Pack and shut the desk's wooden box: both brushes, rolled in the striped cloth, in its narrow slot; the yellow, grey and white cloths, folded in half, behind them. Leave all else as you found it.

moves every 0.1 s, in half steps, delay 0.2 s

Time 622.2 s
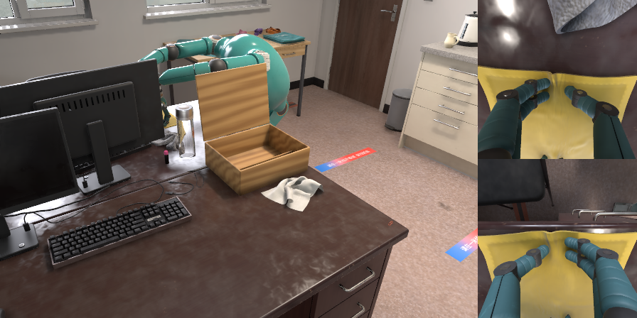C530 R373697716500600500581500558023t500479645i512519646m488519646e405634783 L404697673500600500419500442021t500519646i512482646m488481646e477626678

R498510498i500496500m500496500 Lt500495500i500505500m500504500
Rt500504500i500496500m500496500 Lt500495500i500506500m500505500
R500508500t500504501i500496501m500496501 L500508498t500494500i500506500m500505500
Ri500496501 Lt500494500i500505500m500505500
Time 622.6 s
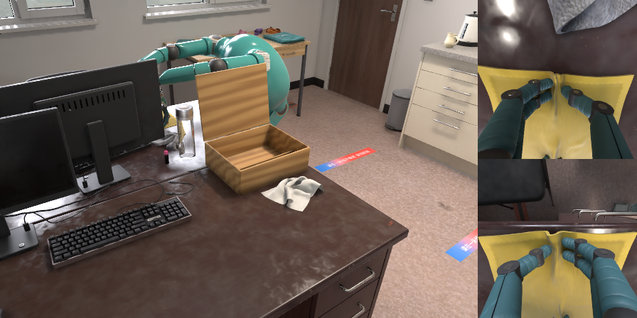C530 R373697716500600500581500558015t500483645i512514646m488515646e405634783 L404697673500600500419500442011t500514646i512486647m488485647e477626678

Rt500504500i500496500m500496500 Lt500494500i500506500m500505500
Rt500505500i500495500m500495500 Lt500494500i500506500m500505500
Rt500505500i500495500m500495500 Lt500498499i500507499m500506500
Rt500505500i500495500m500495500 Li500502499m500506500
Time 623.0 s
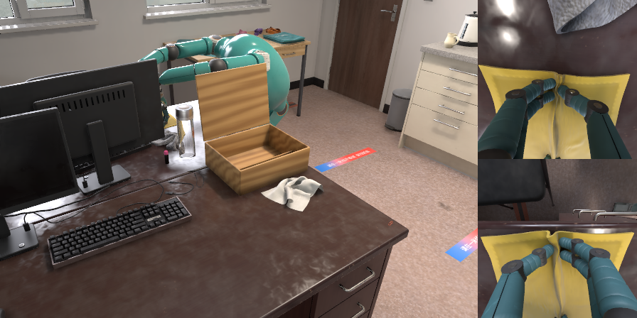C530 R373697716500600500581501558007t500487646i512510647m488511646e405634783 L404697673500600500419500442003t500509646i512490648m488489647e477626678

Rt500501500i500494500m500495500 Lm500507499
Ri500494499m500494499 L500508498m500508499
Ri500493499m500494499 Lt500494498i500506498m500505498
R498508500t500503499i500498499m500498499 Lt500487494i500511496m500510495
Rt500510496i500493497m500494497 Lt500480490i500516493m500515492
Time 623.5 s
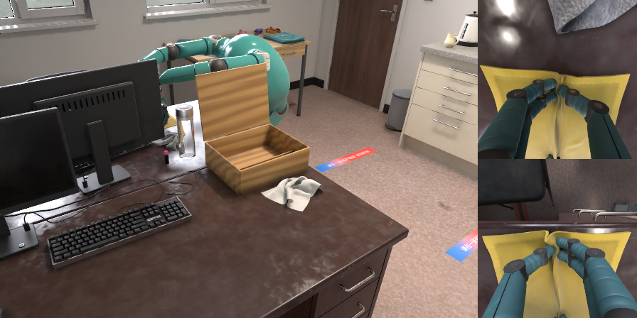C530 R373696716500600500581501558001t500488646i512506647m488506647e405634783 L404697674500600500419500442001t500510646i512491647m488493648e477626678

Rt500518492i500487494m500488494 Lt500479488i500517492m500516491
Rt500522489i500483492m500484492 Lt500479489m500515492
L500508498
R498510500i500484492
hold
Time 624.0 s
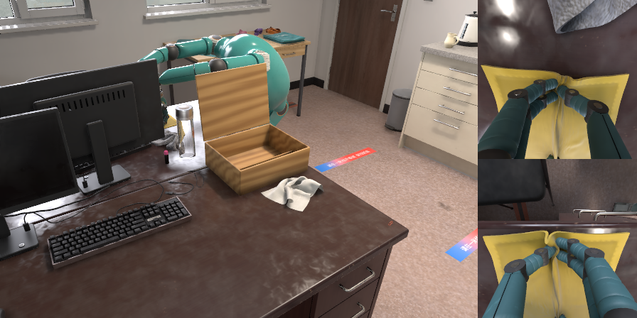C530 R373697716500600500581501558000t500489646i512505647m488505647e405634783 L404697674500600500419500442000t500508646i512493647m488494647e477626678

hold
R500504500 L500502498
R500498500 L500496498500498500500
R498488500 L500486498
R498476502500498498500 L500476500
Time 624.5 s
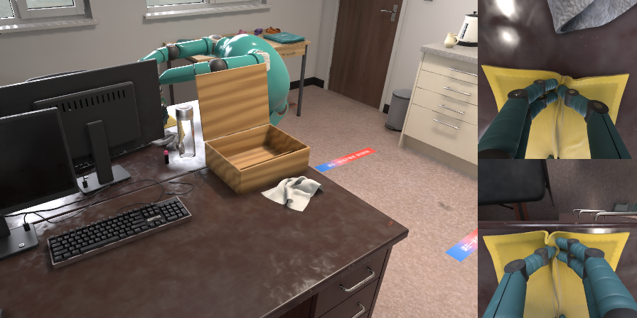C530 R373696716500600500581500558000t500489646i512505647m488505646e405634783 L404697674500600500419500442000t500508646i512493647m488494647e477626678

R500468502 L500468500502500500500
R500464500 L500462500
R500462500502500500500 L500460500
R500462500 L502462502
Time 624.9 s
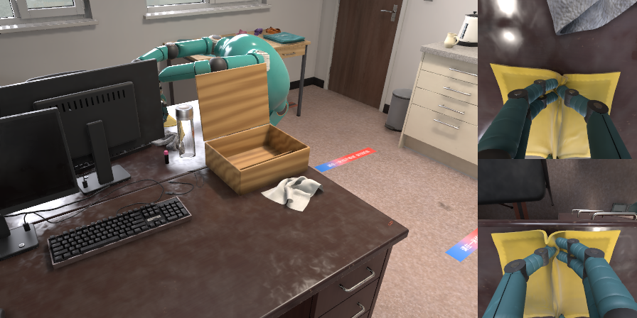C530 R373692716501600500581500559000t500489646i512505647m488505647e405632783 L404693673500600500419500441000t500508646i512493647m488494647e478624678

R500462500 L500462502
R500462500 L500462500
R500464502 L500462500
R502462500 L502462500
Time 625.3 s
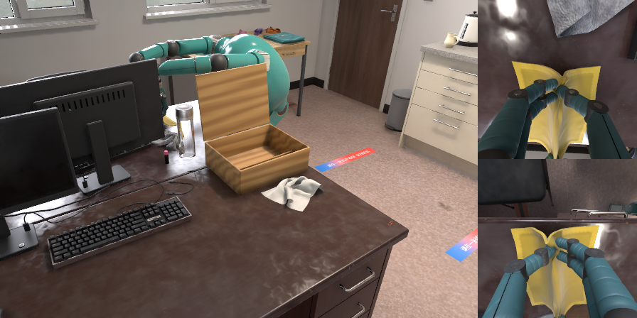C530 R373683716501600500581499559000t500489646i512505647m488505647e406628782 L404684674500600501419500441000t500508646i512493647m488494647e478620679

R502462500 L502462502
R502462500 L502462502
R500462502 L500462500
R502462502 L500462502
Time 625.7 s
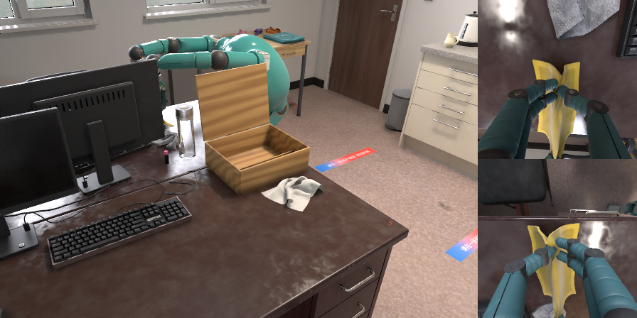C530 R373675716501600500581499559000t500489646i512505647m488505647e408624781 L404675674500600501419500441000t500508646i512493647m488494647e478616679

R502462502 L500462502
R502462502 L502462502
R502466502 L502468502
R502470500 L502472502
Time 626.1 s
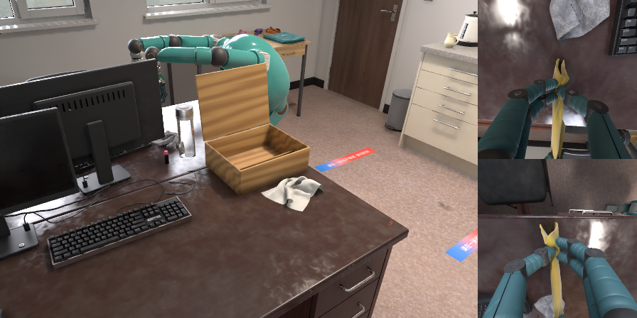C530 R373667716501600500581499559000t500489646i512505647m488504646e410620780 L404667674500600501419500441000t500508646i512493647m488494647e478612681

R500480500 L502478500
R500486502 L502486500
L500494500
hold
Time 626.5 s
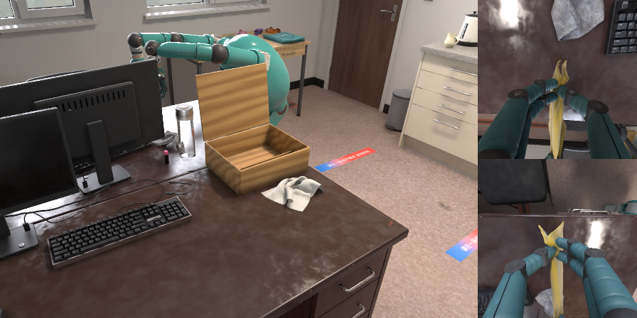C530 R374660717501600500581499559000t500489646i512505647m488504646e413617778 L405660674500600501419500441000t500508646i512493647m488494647e479609682

hold
hold
R500500500
hold
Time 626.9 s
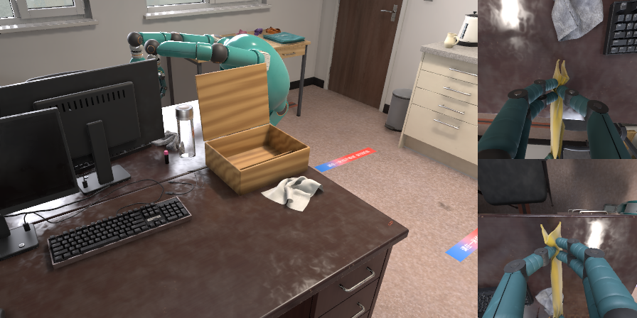C530 R374659717501600500581499559000t500489646i512505647m488504646e413616778 L405660674500600501419500441000t500508646i512493647m488494647e478609682

hold
hold
hold
hold
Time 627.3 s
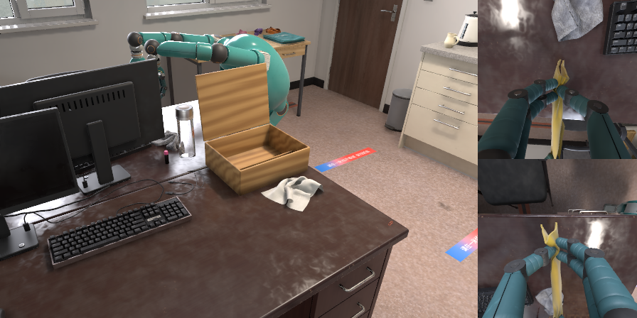C530 R374659717501600500581499559000t500489646i512505647m488504646e413616778 L405660674500600501419500441000t500508646i512493647m488494647e478609682

hold
hold
hold
hold
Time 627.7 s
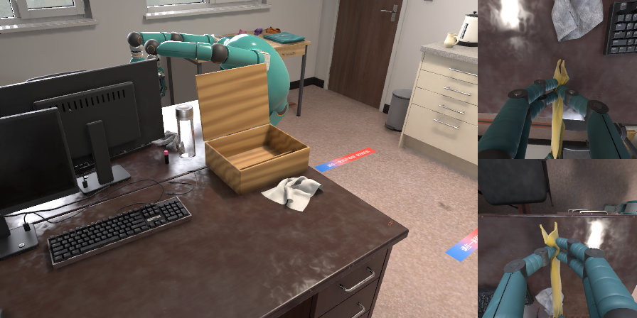C530 R374659717501600500581499559000t500489646i512505647m488504646e413616778 L405660674500600501419500441000t500508646i512493647m488494647e478609682

hold
hold
hold
hold
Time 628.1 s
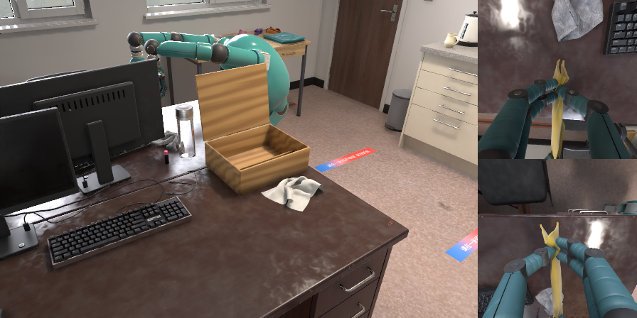C530 R374659717501600500581499559000t500489646i512505647m488504646e413616778 L405660674500600501419500441000t500508646i512493647m488494647e478609682

hold
hold
hold
hold
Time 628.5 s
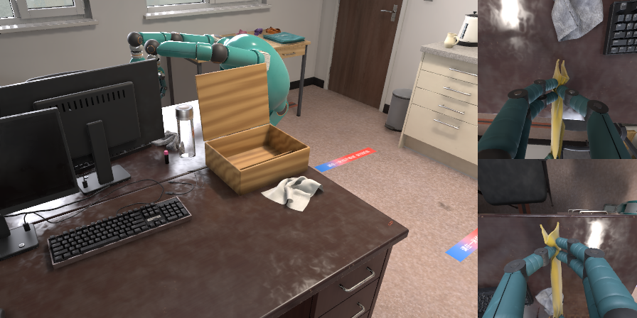C530 R374659717501600500581499559000t500489646i512505647m488504646e413616778 L405660674500600501419500441000t500508646i512493647m488494647e478609682

hold
hold
hold
R507496503498502502500 L505496503
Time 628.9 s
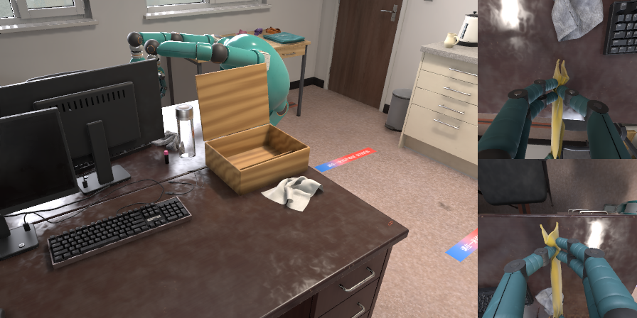C530 R374659717501600500581499559000t500489646i512505647m488504646e413616778 L405660674500600501419500441000t500508646i512493647m488494647e478609682

R515490505498504502500e471482535 L513490503498502502500
R525484511498506502500 L520482506497506503500
R538478514497506505500 L528478508497508505500
R547472518497508505500 L533474509497510505500
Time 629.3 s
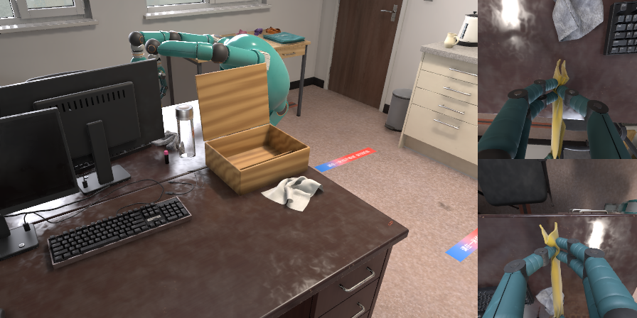C530 R375658717500600500581500558000t500489646i512505647m488504646e409615782 L406659675499600500419499442000t500508646i512493647m488494647e480608681

R554470523497510505500 L537470510497510505500
R557470524497510505500 L540470513497510505500
R557472524497510505500 L540472513497510507500e551476480
R558474522495512505500 L540474513497510507500
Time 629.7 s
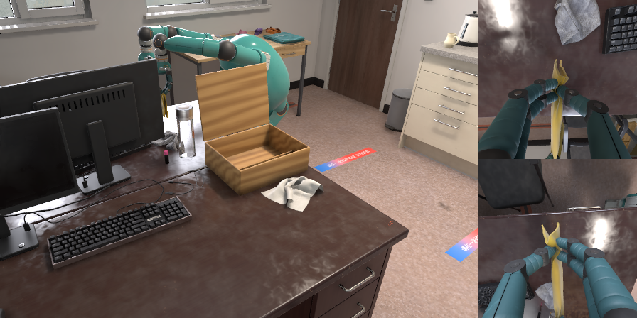C530 R385653721495600498585505553000t500489646i512505647m488504646e403609793 L413653676496600497415495447000t500508646i512493647m488494647e489604676

R558476522495512505500e496472530 L540476513497512505500
R556478522497510505500e501472524 L540478513497512505500
R557478524498512502500e502476520 L540478513499512504500
R559480524498512502500e505476513 L538480514499512504500
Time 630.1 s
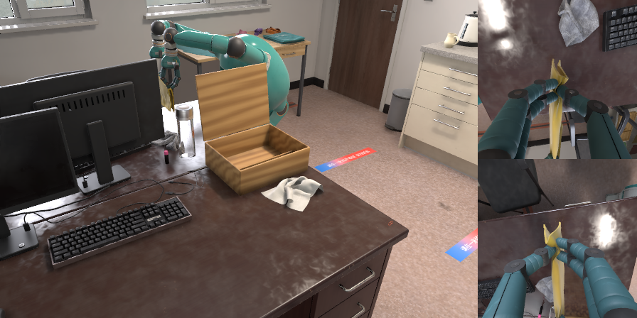C530 R398647726490599495589511545000t500489646i512505647m488504646e401603801 L421647680490599495411489455000t500508646i512493647m488494646e500600671

R558480522499512504500 L538480516499512504500
R561482523501512504500 L540482515498512502500
R561482523500512502500 L540482515498512502500
R561484523498512502500 L538484516499512504500
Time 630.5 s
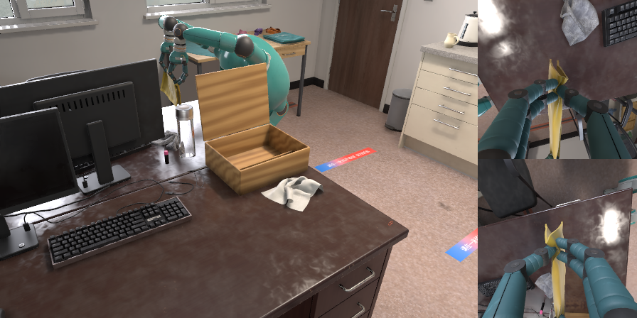C530 R411642731486599494592515537000t500489646i512505647m488504646e402598805 L430643683486599495408485463000t500508646i512493647m488494646e510598669

R559484524499512504500 L538484516499512504500
R561484523499512504500e518470500 L538484516499512504500
R560486521499512504500e520470499 L538486516500512502500
R554490521498512502500e518476498 L536490514500512502500
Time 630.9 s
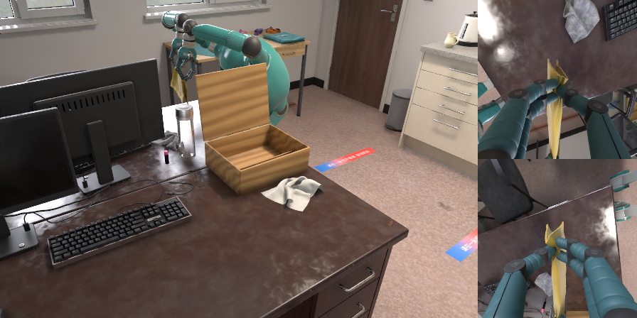C530 R424639737483598495594518528000t500489646i512505647m488504646e404593806 L439639686482598495406482472000t500508646i512493647m488495646e518598667

R545494518500510502500 L530492514498510502500
R534494513500506502500 L521494510498506502500
R523496509500504500500 L514496507500504502500
R512498506 L507498503
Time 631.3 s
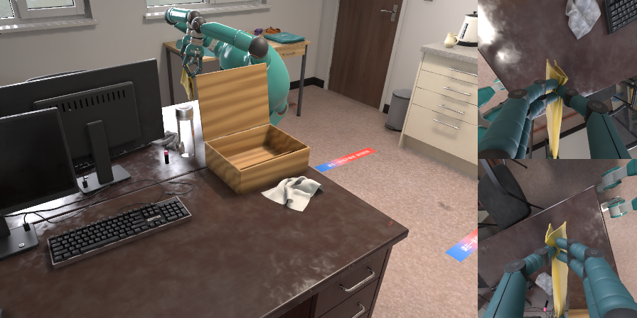C530 R436636741480598496596521520000t500489646i512505647m488504646e408588805 L446637690479598496404479480000t500508646i512493647m488495646e526598665

hold
hold
hold
hold
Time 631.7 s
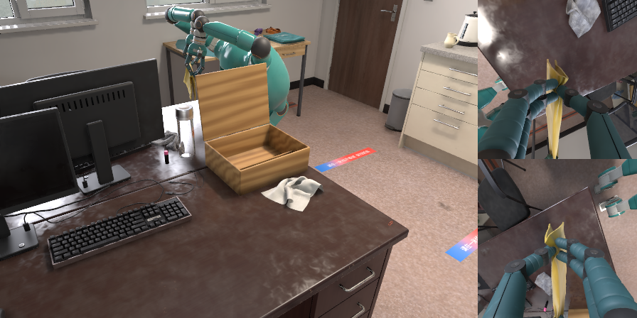C530 R439636742479598496596521518000t500489646i512505647m488504646e409587805 L448636691478598496404478482000t500508646i512493647m488495646e528598665

hold
hold
hold
B497503499
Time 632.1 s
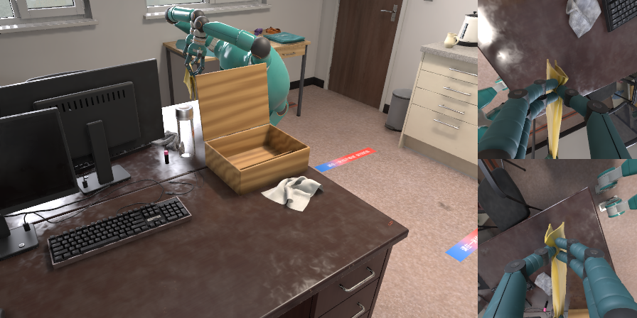C530 R439636742479598496596521518000t500489646i512505647m488504646e409587805 L448636691479598497404478482000t500508646i512493647m488495646e527598665

B492507499
B486512498
B481516497
B477520496
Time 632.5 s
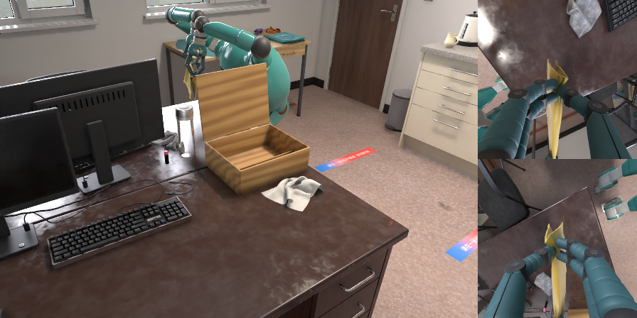C530 R440636742480598496596521518000t500489646i512505647m488504646e411587805 L449636691479598497404479482000t500508646i512493647m488495646e529598665

B473524495
L502500500 B469527494
B466530494
B463533494
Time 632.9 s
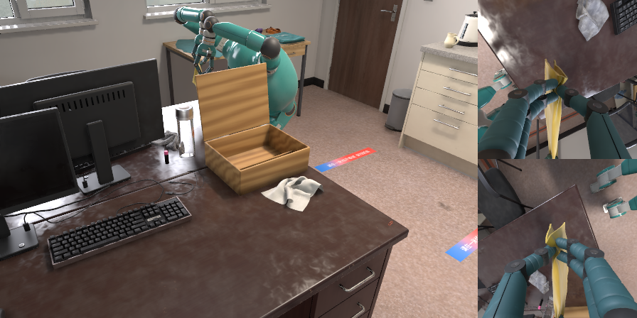C530 R452636741480598496596521517000t500489646i512505647m488504646e424587804 L461636690479598497404478483000t500508646i512493647m488495646e540598663

B460535493
B459536493
B458537493
B458537492
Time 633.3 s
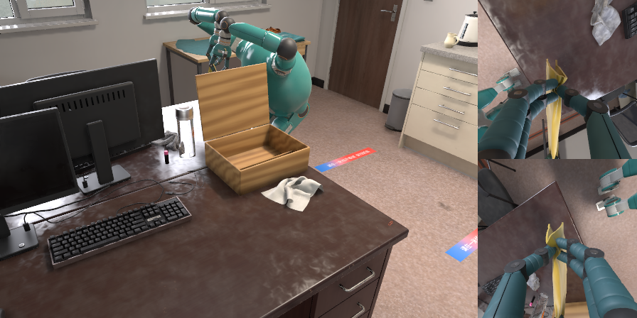C530 R473636740480598497597521515000t500489646i512505647m488504646e445587803 L481636688479598497403478485000t500508646i512493647m488495646e559598660

B458537492
B459536493
B461535493
B463532494
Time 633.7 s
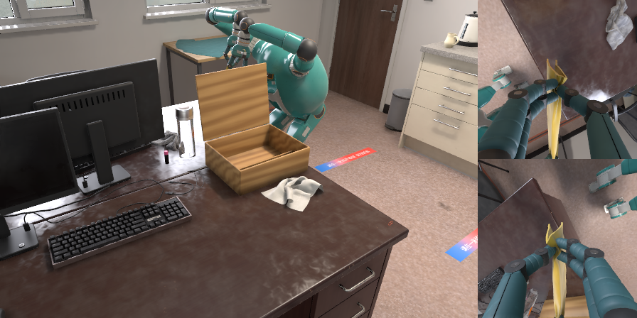C530 R496636737479598497597521512000t500489646i512505647m488504646e470587801 L503636685478598498403478487000t500508646i512493647m488495646e580598655

B466530494
B470527495
B473523495
B477519496
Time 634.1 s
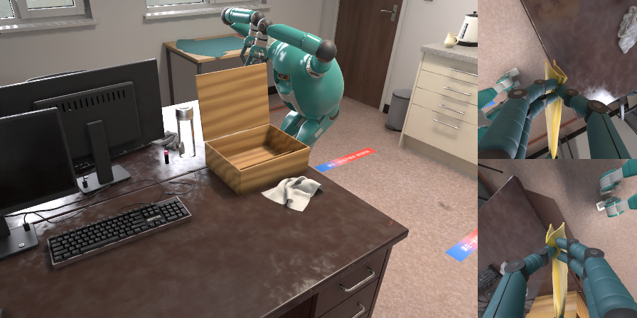C530 R517636735479598498597521511000t500490646i512505647m488504646e492587799 L523636682478598498403478489000t500508646i512493647m488495646e599598651

B482516497
B488511498
B493507498
hold
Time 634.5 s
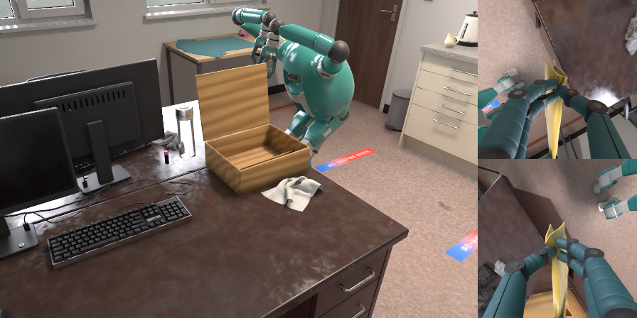C530 R530636733479598498597521509000t500490646i512505647m488504646e506587798 L535636681478598498403478491000t500508646i512493647m488495646e611598648

B499502499
B499504499
B498507498
B497510497
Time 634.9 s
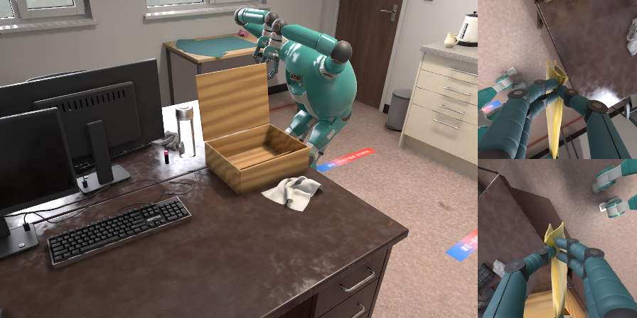C530 R532636732479598498597521509000t500490646i512505647m488504646e508587797 L537636680478598499403478491000t500508646i512493647m488495646e613598647

B496513495
B495516494
B495519493
B494521492
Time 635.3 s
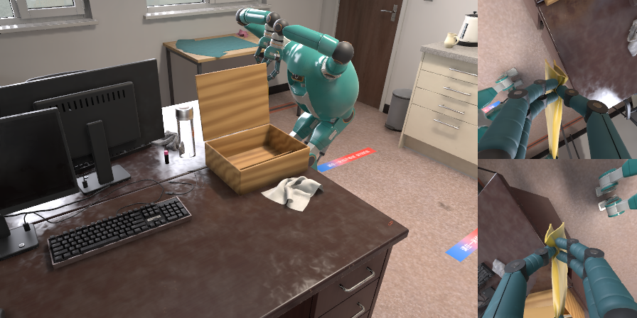C530 R534636730479598498597521508000t500490646i512505647m488505646e511587795 L539636678478598499403478492000t500508646i512493647m488495646e615598644

B494523491
B493526491
B493528490
R502500498500500502500 B492529489
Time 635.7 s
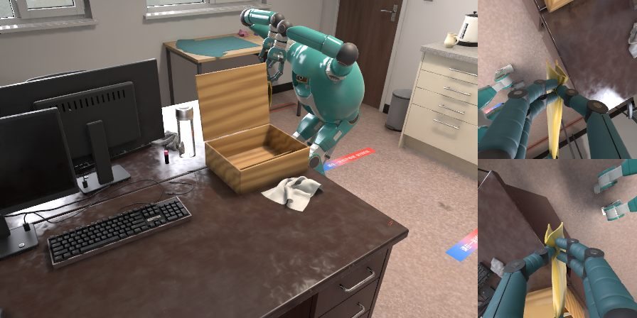C530 R540636725479598499598521506000t500490646i512505647m488505646e518587791 L543636673478598499403478494000t500508646i512493647m488495646e618598637

B492531489
B491533488
B491535487
B491536487
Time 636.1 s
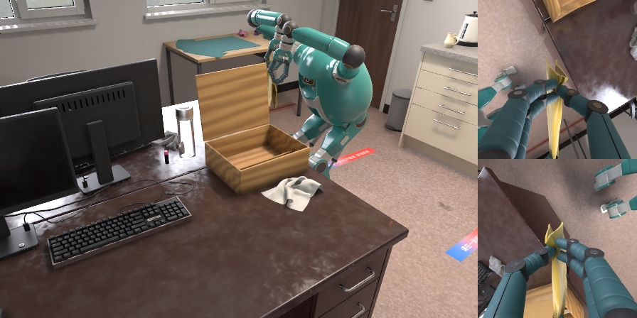C530 R547636718479598500598521503000t500490646i512504647m488504646e528587784 L548636665478598500402478497000t500508645i512493647m488495646e622598628

B490537487
B490538486
B490538485
B490539486
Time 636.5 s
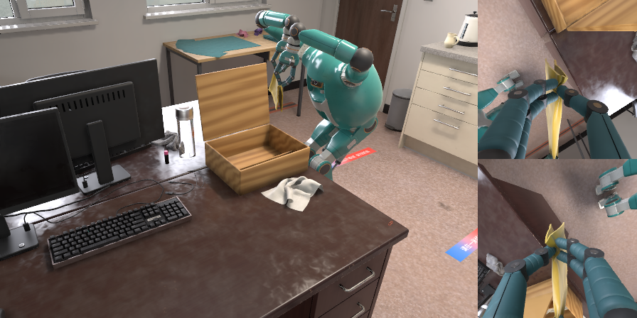C530 R555636709478598500598522499000t500490646i512504647m488505646e539587776 L555636656478598501402478501000t500508645i512493647m488495646e627598615

B490539486
B490539486
B490539485
B490539486
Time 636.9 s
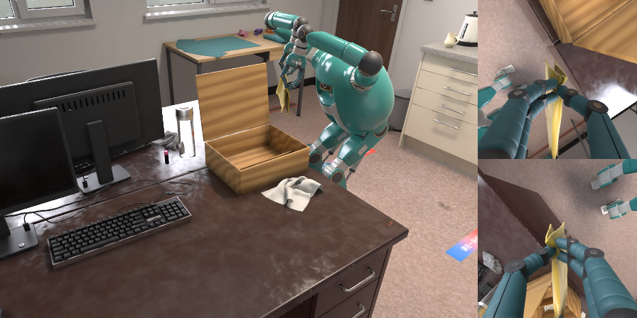C530 R564636698478598501597522494000t500490646i512504647m488505646e551587766 L561636646478598502403478506000t500508645i512493647m488495646e632598602

B490538486
B490537486
B490536487
B491535487
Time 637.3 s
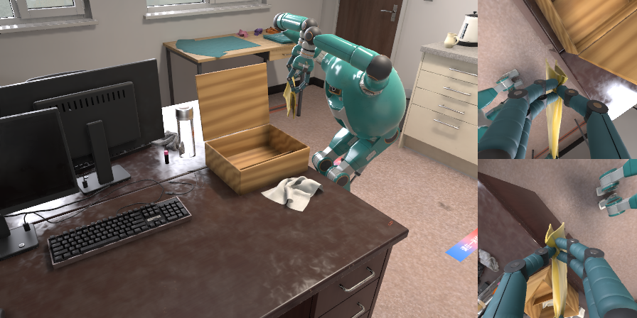C530 R573636687479598502597522490000t500490646i512504647m488505646e562587756 L567636635478598503403478510000t500508645i512493647m488495646e636598588

B491533488
B491532488
B492530489
B493528490
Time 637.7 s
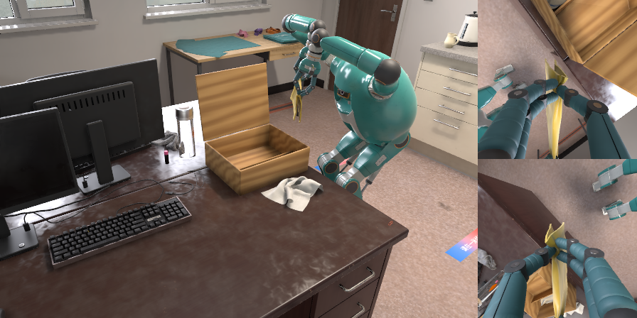C530 R580636678479598503597522486000t500490646i512504647m488505646e572587746 L572636626479598504403478514000t500508645i512493647m488495646e639598576

B493526491
B494524491
B494522492
B495519493
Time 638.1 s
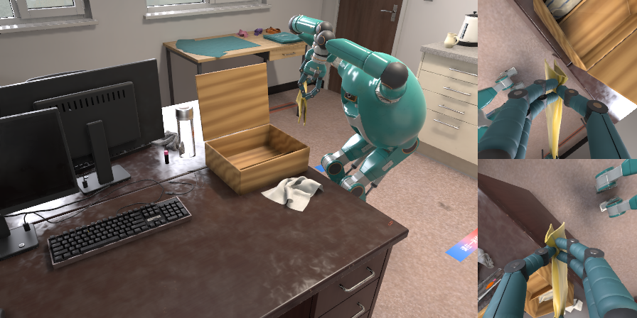C530 R585636669479598504596522483000t500490646i512504647m488505646e580587738 L576636618479598504404478517000t500508645i512493647m488495646e641598566

B496516494
B496513495
B497511496
B498508497
